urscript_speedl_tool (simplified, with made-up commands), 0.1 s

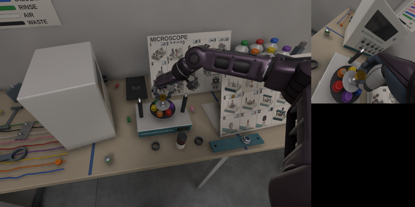R 27 410 403, -1 100 0, -98 0 19, 21, tips 13 22 104, 20 55 105, 5 55 105, -8 35 47, -18 34 43. Base. Head -12 48. Camera 568, 0 74 67, 100 0 0

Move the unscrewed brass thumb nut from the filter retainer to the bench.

speedl(in_tool([0.022, 0.006, -0.036, 0.04, 0.00, -0.09]), a=5)
rq_move(235)
set_thumb([0.000, 0.000, 0.000])
set_index([0.000, 0.000, 0.000])
set_middle([0.000, 0.000, 0.000])
set_ring([0.000, 0.000, 0.000])
set_little([0.000, 0.000, 0.000])
set_base([0.000, 0.000, 0.00])
set_head([0.00, 0.00])
